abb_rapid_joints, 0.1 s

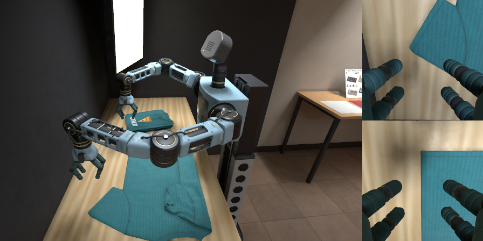R joints 109 48 -109 94 -78 84 43, 507 -234 213, 0 0 -100, -100 0 0, 45, tips 18 -31 131, 19 31 131, -19 31 131, -19 -31 131. L joints 87 31 -77 59 82 -98 26, 603 245 214, 0 0 -100, -100 0 0, 45, tips 19 31 131, 19 -31 131, -19 -31 131, -19 31 131. Torso joints 694. Base. Camera 348 864 778, -13 -87 -48, -99 13 4
T_ROB_R: MoveAbsJ [108.9,48.1,-109.2,94.1,-77.7,84.3,43.3], vmax, fine, tool0;
T_ROB_R: g_MoveTo 45.5;
T_ROB_R: Set_thumb [18.4,-30.9,131.4];
T_ROB_R: Set_index [18.6,30.8,130.9];
T_ROB_R: Set_middle [-18.6,30.6,131.1];
T_ROB_R: Set_ring [-18.6,-30.6,131.0];
T_ROB_L: MoveAbsJ [87.2,31.5,-77.3,58.9,82.2,-98.0,26.4], vmax, fine, tool0;
T_ROB_L: g_MoveTo 45.3;
T_ROB_L: Set_thumb [18.8,31.0,131.1];
T_ROB_L: Set_index [18.6,-30.5,131.0];
T_ROB_L: Set_middle [-18.6,-30.6,131.0];
T_ROB_L: Set_ring [-18.6,30.8,131.0];
Set_torso [693.8];
Set_base [0.0,0.0,0.0];

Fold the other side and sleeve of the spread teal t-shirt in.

T_ROB_R: MoveAbsJ [106.5,48.7,-110.2,95.5,-79.7,81.4,44.1], vmax, fine, tool0;
T_ROB_R: g_MoveTo 43.7;
T_ROB_R: Set_thumb [18.4,-30.8,131.4];
T_ROB_R: Set_index [18.6,29.9,131.0];
T_ROB_R: Set_middle [-18.6,29.8,131.1];
T_ROB_R: Set_ring [-18.6,-29.7,131.0];
T_ROB_L: MoveAbsJ [84.5,31.5,-77.7,58.9,81.2,-95.3,26.2], vmax, fine, tool0;
T_ROB_L: g_MoveTo 43.2;
T_ROB_L: Set_thumb [18.8,30.9,131.2];
T_ROB_L: Set_index [18.6,-29.7,131.0];
T_ROB_L: Set_middle [-18.6,-29.8,131.0];
T_ROB_L: Set_ring [-18.6,29.9,131.0];
Set_base [-0.2,0.0,0.0];
